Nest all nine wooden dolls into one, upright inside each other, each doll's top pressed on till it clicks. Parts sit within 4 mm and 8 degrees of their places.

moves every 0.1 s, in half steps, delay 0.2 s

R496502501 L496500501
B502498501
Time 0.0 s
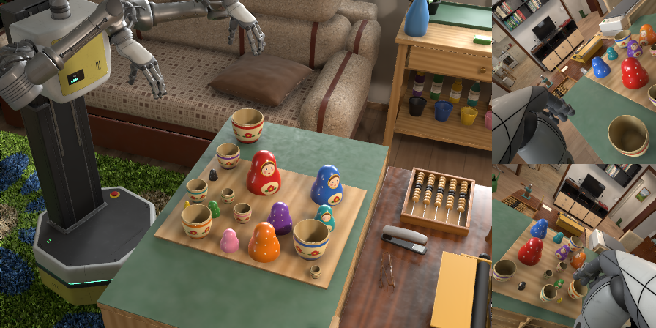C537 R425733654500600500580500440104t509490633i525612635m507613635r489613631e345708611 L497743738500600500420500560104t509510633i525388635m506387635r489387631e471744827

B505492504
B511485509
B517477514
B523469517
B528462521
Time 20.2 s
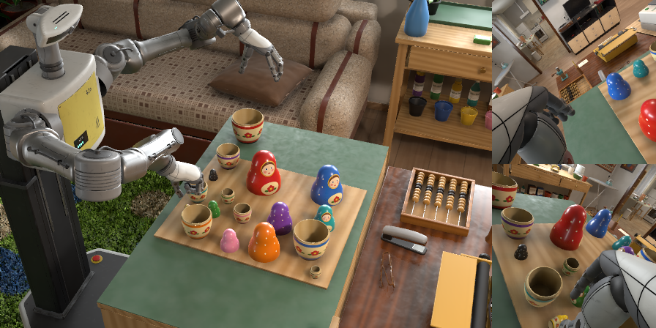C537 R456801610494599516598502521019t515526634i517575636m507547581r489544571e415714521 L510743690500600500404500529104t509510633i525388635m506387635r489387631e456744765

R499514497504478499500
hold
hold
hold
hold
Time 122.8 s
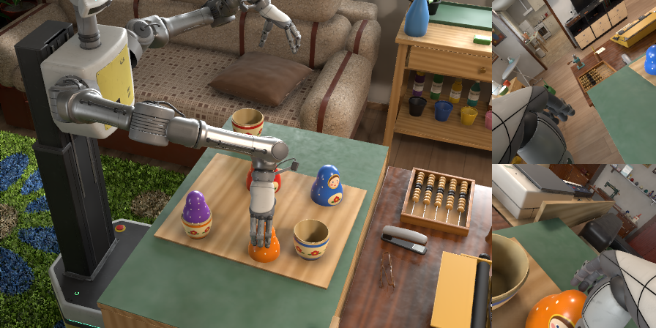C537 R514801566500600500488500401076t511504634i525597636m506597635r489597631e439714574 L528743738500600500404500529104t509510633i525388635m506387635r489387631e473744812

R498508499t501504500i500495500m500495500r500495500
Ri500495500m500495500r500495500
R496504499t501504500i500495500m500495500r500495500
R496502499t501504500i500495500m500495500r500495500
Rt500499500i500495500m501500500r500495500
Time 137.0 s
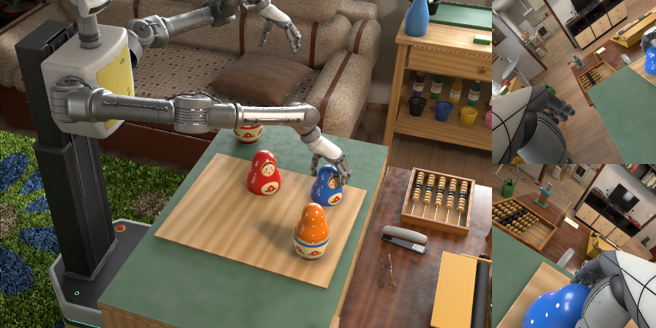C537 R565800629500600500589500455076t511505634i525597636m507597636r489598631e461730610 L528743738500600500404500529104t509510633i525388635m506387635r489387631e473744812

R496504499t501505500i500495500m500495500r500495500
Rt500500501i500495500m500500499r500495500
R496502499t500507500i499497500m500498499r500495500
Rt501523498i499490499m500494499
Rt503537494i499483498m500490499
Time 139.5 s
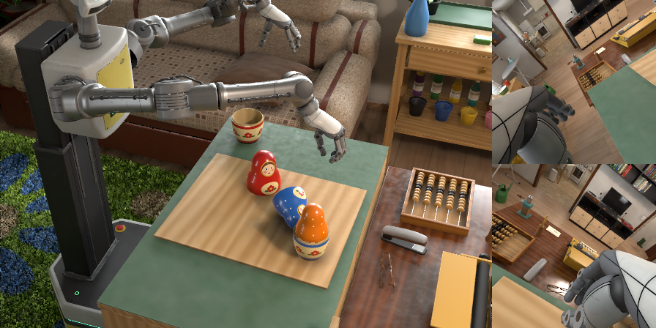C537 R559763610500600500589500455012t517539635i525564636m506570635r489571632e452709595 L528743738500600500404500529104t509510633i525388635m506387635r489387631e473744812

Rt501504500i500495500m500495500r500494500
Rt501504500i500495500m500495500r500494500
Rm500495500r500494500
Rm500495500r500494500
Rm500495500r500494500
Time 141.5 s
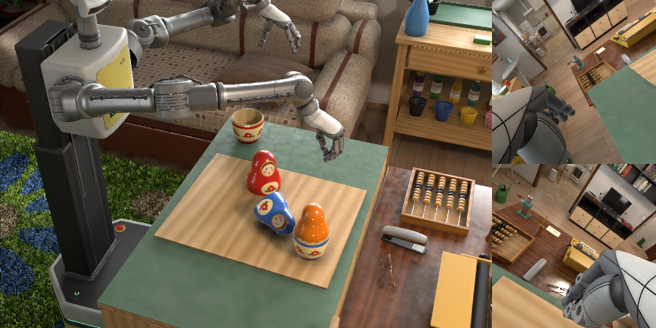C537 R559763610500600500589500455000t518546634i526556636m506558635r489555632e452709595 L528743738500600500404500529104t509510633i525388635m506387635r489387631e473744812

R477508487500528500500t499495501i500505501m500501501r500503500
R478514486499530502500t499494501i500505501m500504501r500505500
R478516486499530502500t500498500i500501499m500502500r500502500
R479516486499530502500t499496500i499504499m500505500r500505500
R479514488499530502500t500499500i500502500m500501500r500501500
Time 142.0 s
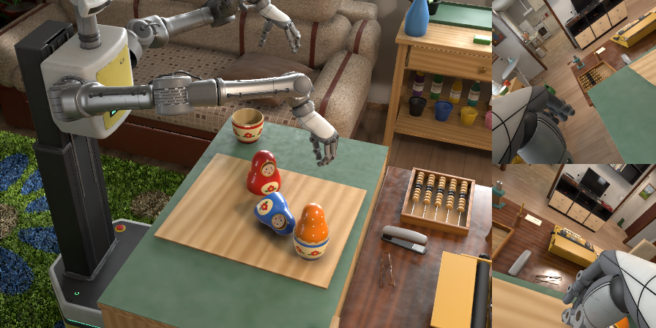C537 R555766607500600500576500435006t517539634i526562636m506561635r489561632e451707596 L528743738500600500404500529104t509510633i525388635m506387635r489387631e473744812

R479514488499530502500t500497500i499503500m500503500r500504500
R479514488499528502500t500499500i499500500m500501500r500502500
R479516486499528502500t499496500i500503500m500505500r500505500
R478516486499530502500t500499500i500501500m500501500r500501500
R478516486499530502500t499496500i500504500m500504500r500503500
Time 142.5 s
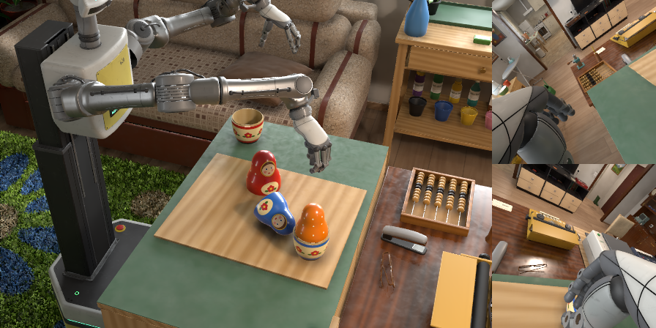C537 R550769604498600500556501417012t516536634i524565636m506565635r489566632e452707598 L528743738500600500404500529104t509510633i525388635m506387635r489387631e473744812

R479516488500528500500t500499500i500501500m500501500r500501500
R479516488500528500500t499496500i500504500m500504500r500504500
R479516486499530502500t500499500i500501500m500501500r500501500
R479516486499530502500t499496500i500504500m500504500r500504500
R479518486499530502500t500499500i500501500m500501500r500501500
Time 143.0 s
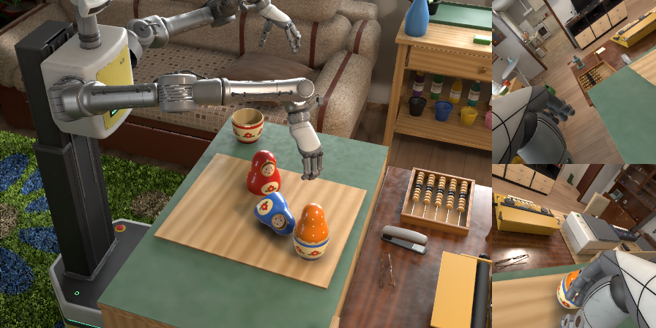C537 R545773600498600501532501405021t515532634i525569636m506569635r489570632e454708600 L528743738500600500404500529104t509510633i525388635m506387635r489387631e473744812

R479516486499528502500t499497500i500504500m500504500r500504500
R479516488501528503500t500499500i500501500m500501500r500501500
R478516486499530502500t499496500i500504500m500503500r500503500
R478518486499530502500t500499500i500501500m501500500r500500499
R479516486500528500500t499497500i500503500m500503500r500503500
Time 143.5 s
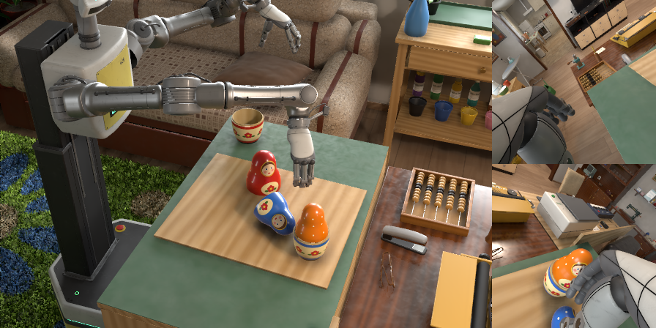C537 R541777597497600502506502400028t515529634i525573636m506573635r489573632e456712603 L528743738500600500404500529104t509510633i525388635m506387635r489387631e473744812

R479518488500528500500t500499500i501500500m500501500r500501500
R479518486499530502500t499496500i500503500m500504500r500504500
R479518488499530502500t500499500i500501500m500501500r500501500
R479516486499530502500t499497500i500503500m500503500r500503500
R479516486499528502500t500499500i500501500m499500500r500501500
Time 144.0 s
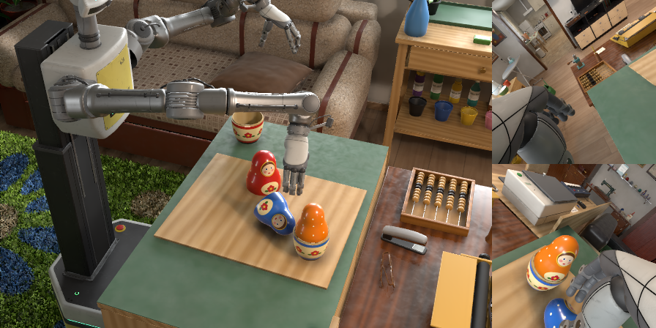C537 R536781594496600502480501402035t514525634i525576636m507576635r489577631e458716605 L528743738500600500404500529104t509510633i525388635m506387635r489387631e473744812

R478518486500528500500t499497500i500504500m500503500r500504500
R477516487500530500500t500499500i499500500m500501500r500501500
R477518487501530503500t499497500i500503500m500503500r500503500
R479518488501530503500t500499500i500500499m500501500r500499500
R479518488499528502500t499497500i500504500m500503500r500503500
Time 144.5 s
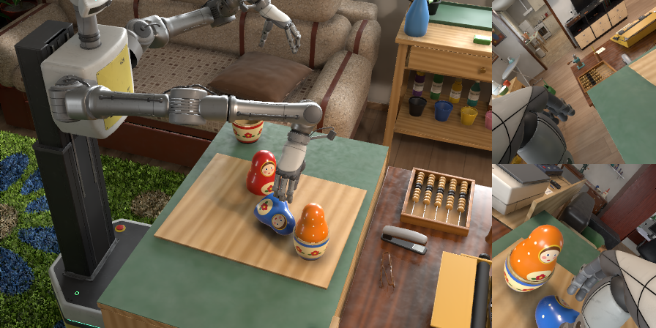C537 R532785591496600503454501411040t514523634i524579636m506579635r489580631e459722606 L528743738500600500404500529104t509510633i525388635m506387635r489387631e473744812

R477518487500528500500t500499500i500501500m501500500r500501500
R477518487500528500500t499497500i500503500m500503500r500504500
R479518488499530502500t499494500i500506500m500506500r500506500
R484516492499520502500t499491500i500509500m500509500r500509500
R488508498500508500500t498490500i500510500m500511500r500510500
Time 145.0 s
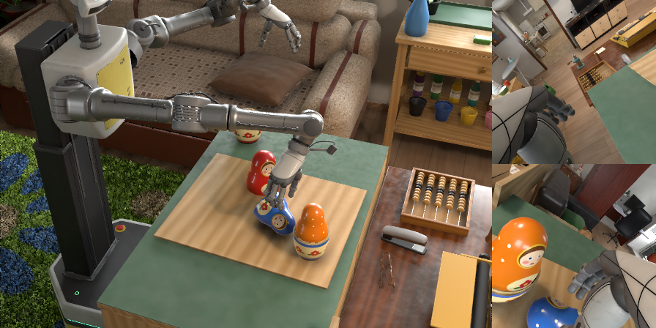C537 R528790588496600504433501426047t513519634i525582635m507582635r489583631e461729608 L528743738500600500404500529104t509510633i525388635m506387635r489387631e473744812

R490502499500502500500t498489500i500510500m500511500r500511500
Rt498489500i500511500m500511500r500511500
Rt498489500i500511500m500511500r500511500
Rt499491500i500509500m500508500r500508500
hold
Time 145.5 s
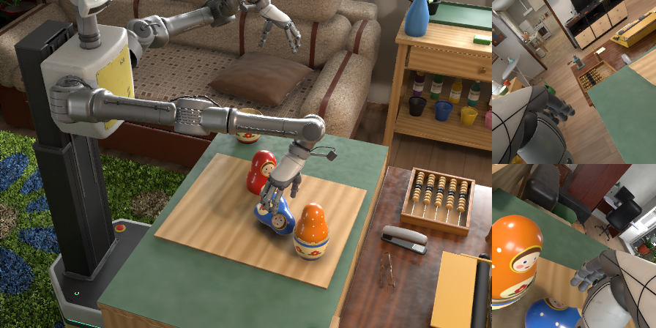C537 R527791587496600505428500431081t511503634i525599636m507600636r489600632e462734612 L528743738500600500404500529104t509510633i525388635m506387635r489387631e473744812

hold
R487502500
hold
hold
hold
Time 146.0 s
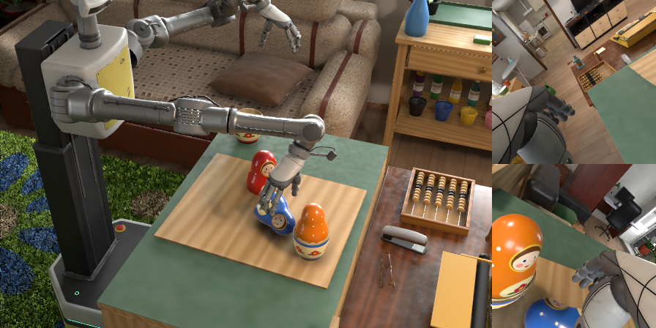C537 R527791587496600504428500431094t510496634i525606635m507606636r489606632e462733611 L528743738500600500404500529104t509510633i525388635m506387635r489387631e473744812

hold
R493520502
R493538502
R494554500
R494558498
R493558502
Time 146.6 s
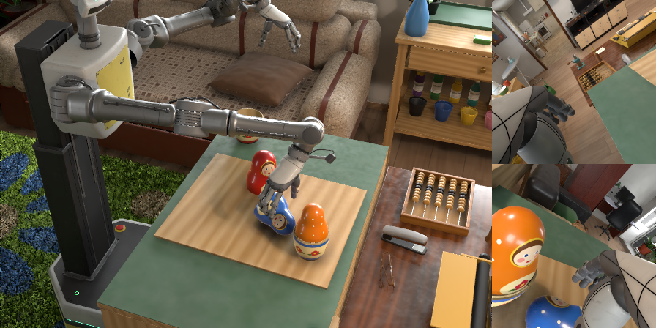C537 R526795588495600505428500431094t510496634i525606635m507606636r489606632e462735611 L528743738500600500404500529104t509510633i525388635m506387635r489387631e473744812

R491548501
R491538501
R490528499
R490516499
Re497508497
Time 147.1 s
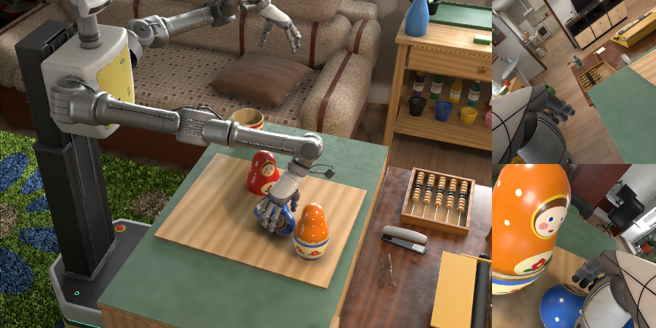C537 R527808588496600505428500431094t510496634i525606635m507606636r489606632e463746616 L528743738500600500404500529104t509510633i525388635m506387635r489387631e473744812

hold
Ri500499500m500499500r500499500
Rt500503500i500495500m500496500r500496500
R491500501
Ri500496500m500495500r500496500
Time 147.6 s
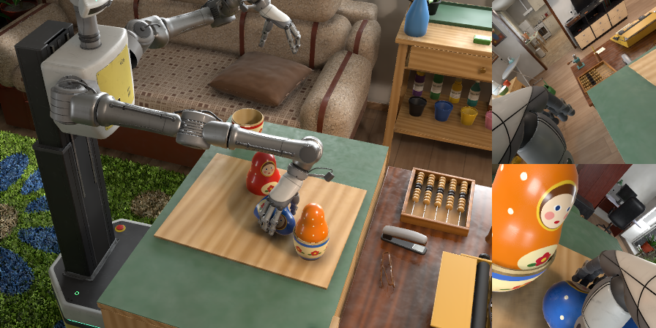C537 R527810588496600504428500431094t510496634i525606635m507605636r489606632e462748617 L528743738500600500404500529104t509510633i525388635m506387635r489387631e473744812

Rt500502500i500496500m500495500r500496500
Ri500495500m500495500r500496500
Rt500502500i500496500m500495500r500496500
Rt500502499i500496500m500495500r500496500
Ri500495500m500495500r500496500
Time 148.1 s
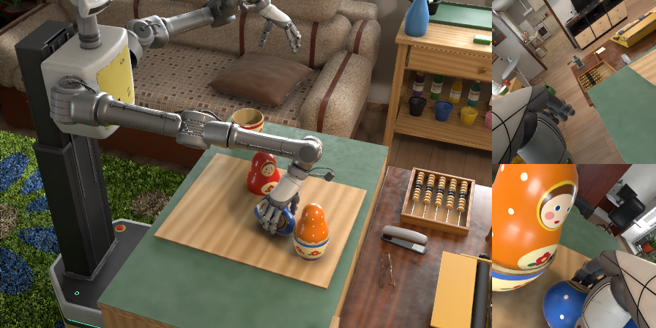C537 R527810588496600504428500431082t510500634i525598636m507598636r489599632e462749617 L528743738500600500404500529104t509510633i525388635m506387635r489387631e473744812

Rt500502500m500495500r500496500
Rt501505500i500495500m500495500r500495500
Rt501505500i500495500m500495500r500495500
Rt500499500i500495500m500499500r500495500
Rt500507501i500497500m500498500r500499500
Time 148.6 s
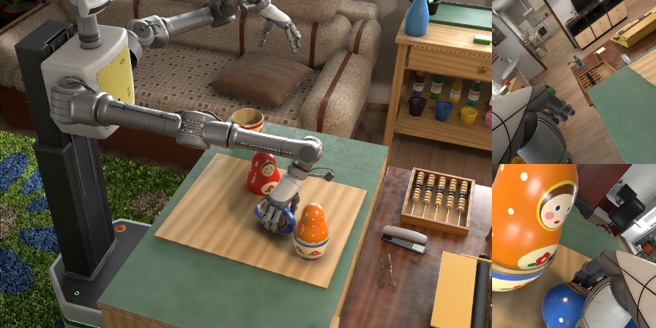C537 R527810588496600504428500431072t511503634i525591635m507590636r489593632e462749617 L528743738500600500404500529104t509510633i525388635m506387635r489387631e473744812

Rt501524499i499491499m500495498r500498500
Rt503539496i499484498m500490498r500496499
Rt503540494i499481497m500489497
Rt503540494i499478497m500486498
Rt503539494r500494500
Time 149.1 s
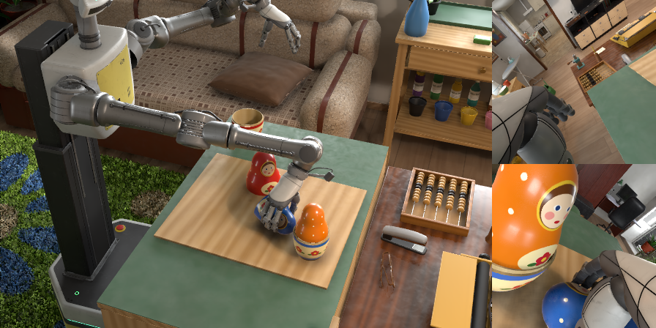C537 R527810588496600504428500431067t511506634i525589635m507589635r489592631e462749617 L528743738500600500404500529104t509510633i525388635m506387635r489387631e473744812

Rt503539494
Rt503540493
Rt503540493
Rt503540493
R491498501t503540494
R492482499499500497500t503540494
R492466499494498494500t503540494
R490458499486496485500t503540493
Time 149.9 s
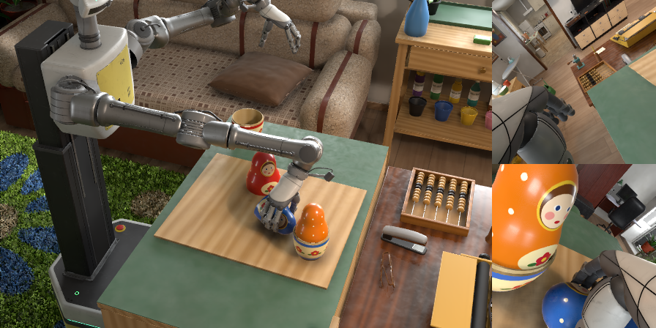C537 R527810588496600504428500431066t511506634i525588635m507588636r489591631e463749617 L528743738500600500404500529104t509510633i525388635m506387635r489387631e473744812

R487464502481494476500t503540493
R485466505480492472500t503540493
R487468506479492471500t503540494
R490468505479492471500t503540494
R492470504479492471500t503540494
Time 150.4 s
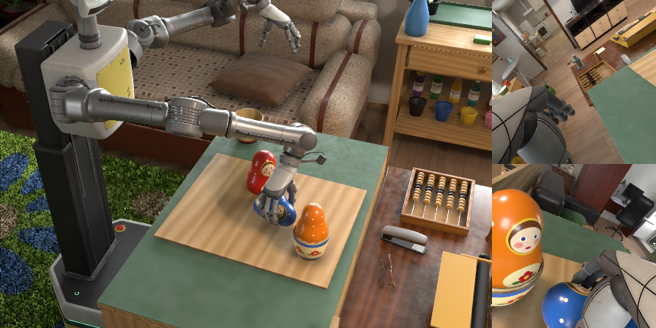C537 R526801587511599492431502428066t511506634i525588635m507588636r489591631e457725600 L527743738500600500404500529104t509510633i525388635m506387635r489387631e473744812

R492470504479494471500t503540493
R490472503480494472500t503540493
R491472501478494473500t503540493
R493472502478492473500t503540494
R492470504478492473500t503540494
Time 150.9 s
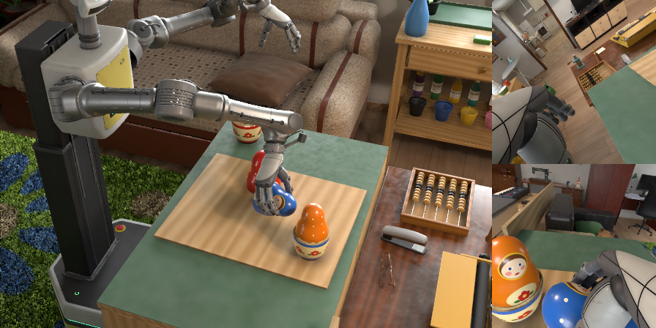C537 R526792588538589474437505423066t511506634i525588635m507588636r489591631e452710595 L528743738500600500404500529104t509510633i525388635m506387635r489387631e473744812

R493470502476494472500t503540494
R493472502477494470500t503540493
R494474500477494470500t503540493
R494474500477492470500t503540493
R494474500476492472500t503540494
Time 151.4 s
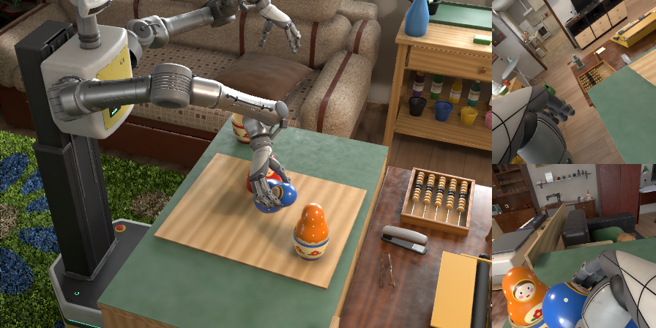C537 R526784588561569461443503418066t511506634i525588635m507588636r489591631e450701598 L528743738500600500404500529104t509510633i525388635m506387635r489387631e473744812

R493474502478494473500t503540494
R494474500479494471500t503540493
R494474498477494470500t503540493
R494474498477494470500t503540493
R494474498477494470500t503540493
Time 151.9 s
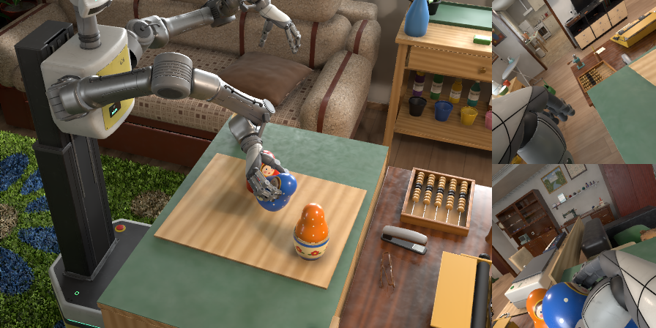C537 R525775588578542454450500414066t511506634i525588635m507588636r489591631e451697604 L528743738500600500404500529104t509510633i525388635m506387635r489387631e473744812

R496474499477494470500t503540493
R497476497477494470500t503540494
R499476496477492470500t503540494
R501476492477492470500t503540493
R501474490479494471500t503540493
